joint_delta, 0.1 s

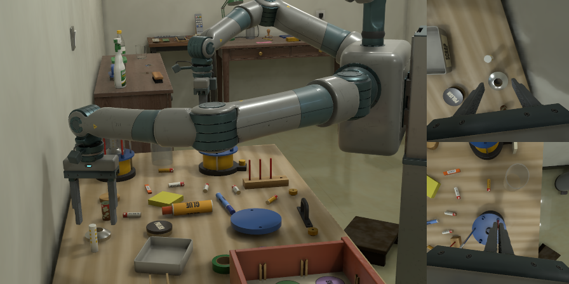R joints 115 12 -114 95 -66 71 55, 588 1 146, 0 0 -100, 31 -95 0, 4. L joints 90 63 -93 71 91 -87 -64, 637 589 53, 0 0 -100, 95 30 0, 78. Torso joints 617. Base. Camera -194 1785 688, 37 -88 -30, -92 -38 -3

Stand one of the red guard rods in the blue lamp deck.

R501502500504497496503513 L495499499500499506502500 B500500500
